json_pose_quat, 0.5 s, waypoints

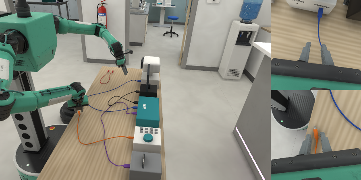R 388 -210 856, -17 37 -91, 91 42 0, 24. L 625 206 928, 35 0 -94, -1 -100 0, 28. Base. Camera 775 -1108 1573, -5 85 -52, 100 8 4
{"right": {"position": [0.388, -0.210, 0.856], "rotation": [0.177, -0.525, -0.825, -0.112], "gripper": 0.024}, "left": {"position": [0.625, 0.206, 0.928], "rotation": [0.002, 0.984, -0.003, 0.176], "gripper": 0.028}, "base": [0.000, 0.000, 0.000]}

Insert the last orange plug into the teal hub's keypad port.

{"right": {"position": [0.387, -0.206, 0.833], "rotation": [0.175, -0.530, -0.822, -0.113]}, "left": {"position": [0.626, 0.206, 0.927], "rotation": [0.000, 0.984, -0.003, 0.181]}}
